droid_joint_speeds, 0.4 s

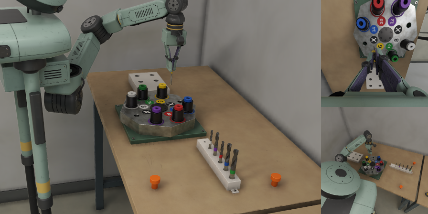R joints -56 113 64 95 62 112 50, 666 17 222, -1 0 -100, -98 19 1, 5. Torso joints 608. Base. Camera -100 -1281 787, 44 78 -44, 88 -46 5

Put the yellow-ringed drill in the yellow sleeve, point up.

[-0.27, -0.03, 0.01, -0.04, 0.06, 0.02, 0.33, 1.00, -0.001, 0.000, 0.000, 0.000]
